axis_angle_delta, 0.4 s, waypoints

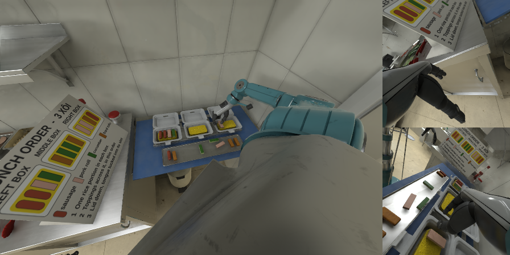R 304 -529 92, -5 3 -100, 57 82 0, 11, tips 15 28 124, 15 65 125, 7 44 67. L 281 237 41, 0 0 -100, -100 0 0, 96, tips 15 12 123, 21 -106 124, 4 -106 125. Base. Head -48 49. Camera 86 -57 628, 44 -48 -76, -74 -67 0

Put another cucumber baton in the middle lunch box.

right position: -0.8 15.6 -1.9; rotation: 0.57 0.82 0.00 11.4; gripper: 1.2; thumb: 0.0 -0.1 0.0; index: 0.0 0.0 0.0; middle: 0.0 0.0 0.8
left position: 0.0 0.0 0.0
base: 0.0 0.0 0.0
